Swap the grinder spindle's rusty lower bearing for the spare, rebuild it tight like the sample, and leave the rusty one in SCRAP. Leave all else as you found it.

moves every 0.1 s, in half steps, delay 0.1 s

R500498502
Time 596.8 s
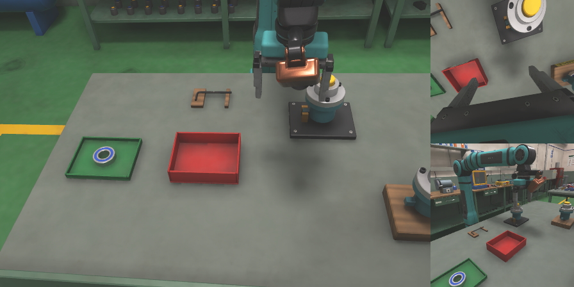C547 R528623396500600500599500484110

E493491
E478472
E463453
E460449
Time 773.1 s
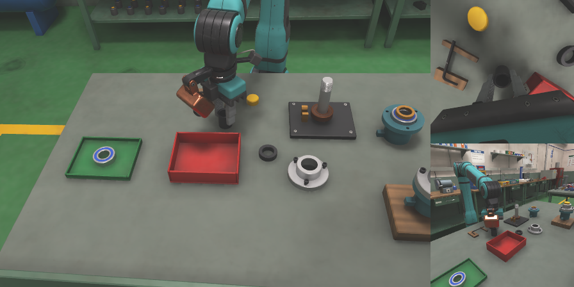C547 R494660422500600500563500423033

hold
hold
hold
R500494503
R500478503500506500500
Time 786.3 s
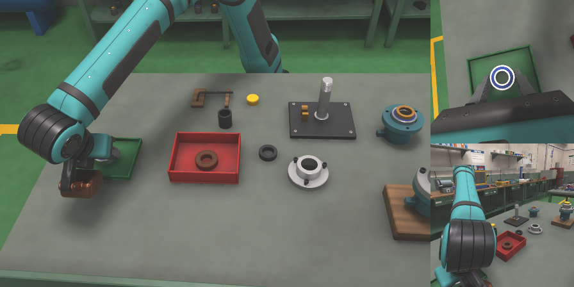C547 R425660398506584554599500489051

R616452523500538500500
R630458526500544500500
R635462526500546500500
R635464526499548498500
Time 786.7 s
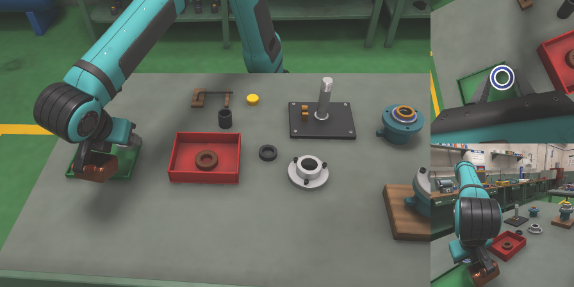C547 R441652401515584552596501471051

R636464526499548498500
R637466525499548498500
R637466525500548500500
R637466524500548500500
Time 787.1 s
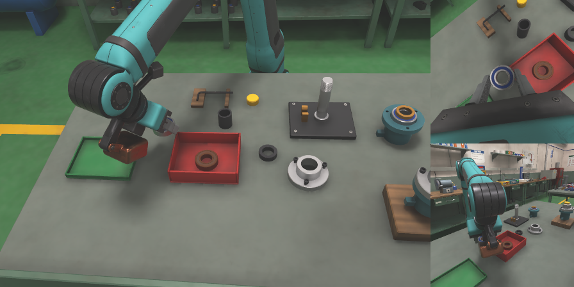C547 R464646406529584546584500446051

R637464523500548500500
R636464524499548498500
R634466523500546497500
R635466523500546497500
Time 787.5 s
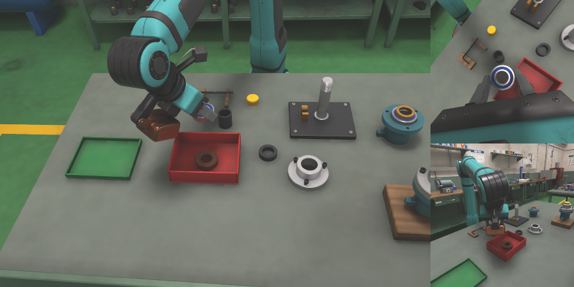C547 R486641409540584536567501425051

R635466521500546500500
R634464523500548500500
R633464522500548500500
R632464523499548497500
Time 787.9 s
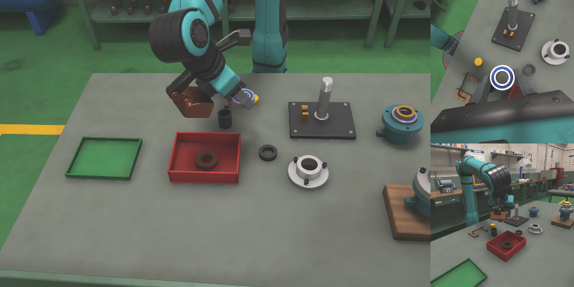C547 R511635413549584523541501409051

R632466522499548497500
R632466521498548499500
R629466521498546499500
R624468521500544498500
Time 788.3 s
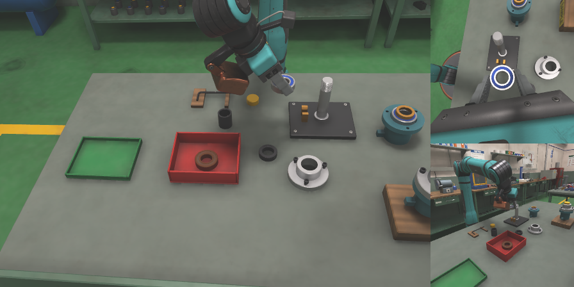C547 R531630416553584510518501402051

R607476519500540498500
R585490515500532498500
R554502510498520498500
R528512505
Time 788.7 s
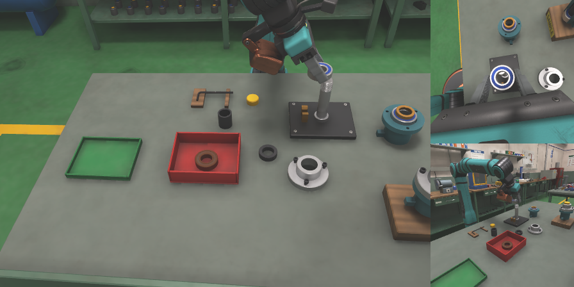C547 R549627420554584498495501400051

R510510503500504500500
R504504502500502500500
hold
R500498502
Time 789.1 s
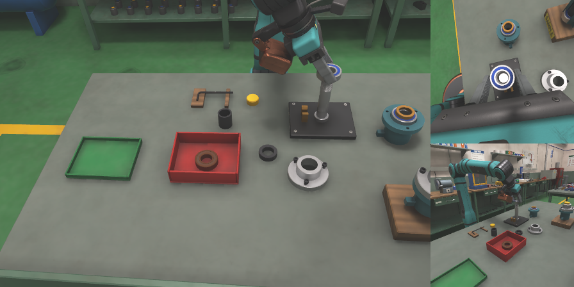C547 R553628420554584495491501400051

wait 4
R498498502
hold
hold
hold
R500508502
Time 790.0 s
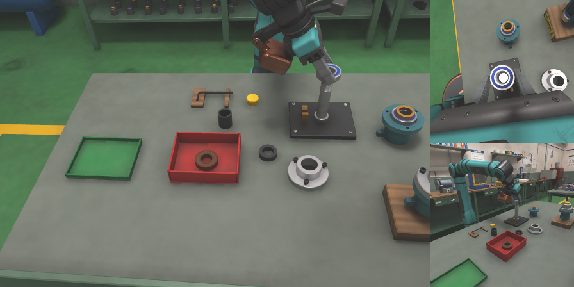C547 R553629420554584495491500400051

R500522502
R500536502
R500546502
R498552502
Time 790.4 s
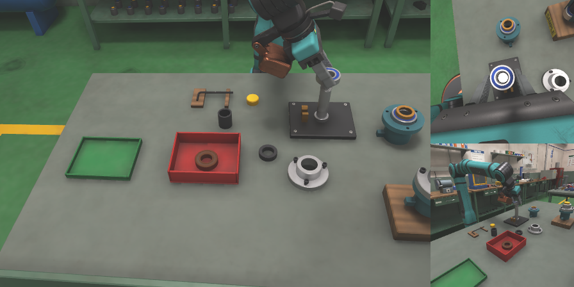C547 R553632420554584495491501400051

R498556502
R498558502
R500558502
R500558502
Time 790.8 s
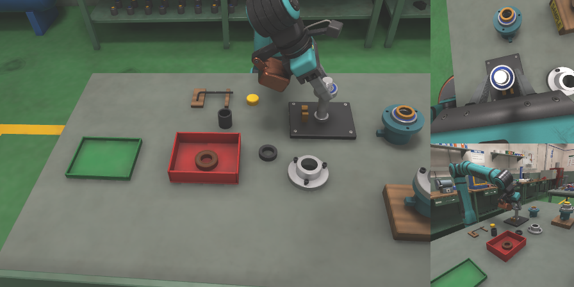C547 R553642420555584495491501400051

R500558502
R500554502
R500548502
R500536502
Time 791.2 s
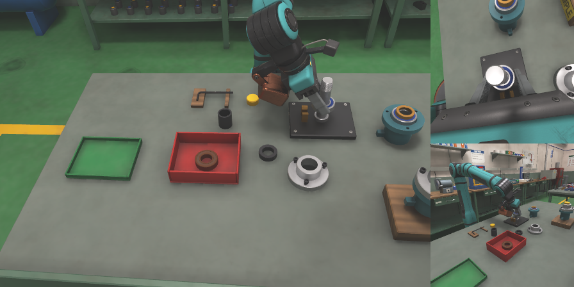C547 R553652420554584495491500400051

R500524502
R500512502
hold
hold
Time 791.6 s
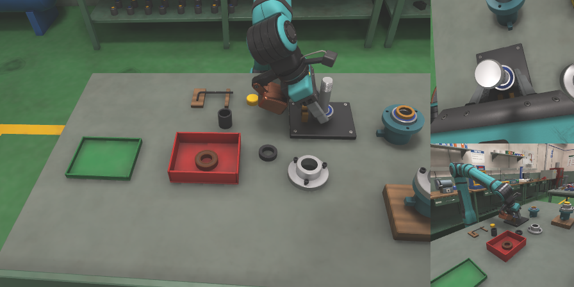C547 R553657420554584495491500400051

R500500502500500500515
hold
hold
hold
